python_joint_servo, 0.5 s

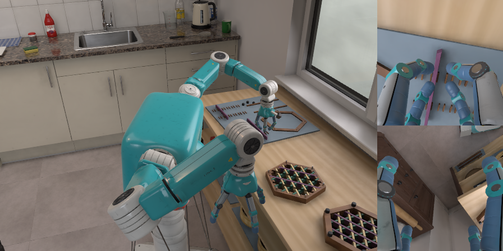R joints 169 108 -129 110 120 -115 -1, 302 -445 345, 0 0 -100, 83 56 0, 126, tips 0 -73 123, 72 0 123, 0 72 123, -72 0 123. L joints 78 91 -79 111 -83 75 -60, 423 420 75, 2 -1 -100, -11 -99 0, 27, tips 0 20 123, 20 0 123, 0 -20 123, -20 0 123. Torso joints 317. Base. Camera 292 -1094 974, -14 85 -51, 99 15 -3
right.servo_j([2.950, 1.886, -2.249, 1.924, 2.097, -2.007, -0.014])
right.gripper.move(0.126)
right.move_thumb(0.000, -0.073, 0.123)
right.move_index(0.072, 0.000, 0.123)
right.move_middle(0.000, 0.072, 0.123)
right.move_ring(-0.072, 0.000, 0.123)
left.servo_j([1.356, 1.595, -1.383, 1.942, -1.447, 1.308, -1.048])
left.gripper.move(0.027)
left.move_thumb(0.000, 0.020, 0.123)
left.move_index(0.020, 0.000, 0.123)
left.move_middle(0.000, -0.020, 0.123)
left.move_ring(-0.020, 0.000, 0.123)
torso.move(0.317)
base.move(0.000, 0.000, 0.000)

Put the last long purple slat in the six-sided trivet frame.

right.servo_j([2.950, 1.886, -2.248, 1.925, 2.096, -2.006, -0.014])
left.servo_j([1.250, 1.781, -1.392, 1.916, -1.399, 1.238, -1.464])
